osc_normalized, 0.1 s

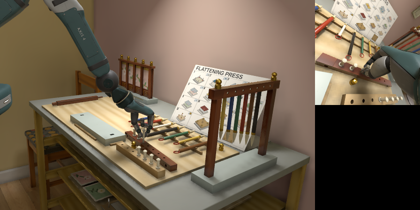R 614 155 66, 8 1 -100, 96 25 8, 0, tips 15 38 124, 16 57 125, 7 44 63. Base. Camera 654 -841 462, 1 96 -28, 100 1 5

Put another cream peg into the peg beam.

[-0.001, -0.003, -0.008, 0.000, 0.000, 0.000, 1.00, 0.000, 0.000, 0.000, 0.000, 0.000, 0.000, 0.000, 0.000, 0.000, 0.000, 0.000, 0.000]
